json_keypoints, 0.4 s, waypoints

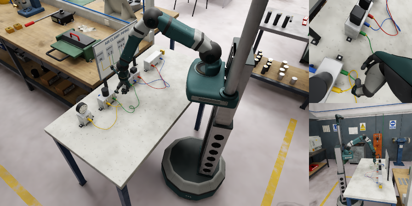R 588 50 96, 41 47 -78, -48 -62 -62, 18, tips 16 24 107, 17 71 107, 7 43 71. Base. Camera 106 1005 1105, 17 -67 -72, -97 -24 0
{"arm": {"points": [539.4, -6.3, 189.9, 597.1, 62.2, 107.7, 579.1, 38.6, 84.2], "thumb": [15.8, 23.9, 107.4], "index": [16.8, 70.6, 107.4], "middle": [6.7, 42.8, 70.8]}, "base": [0.0, 0.0, 0.000]}

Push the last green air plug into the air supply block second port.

{"arm": {"points": [493.7, 4.3, 236.9, 548.5, 74.3, 154.0, 531.0, 50.1, 130.7], "thumb": [16.8, 23.8, 106.4], "index": [17.0, 69.8, 107.5], "middle": [6.7, 43.5, 74.0]}}
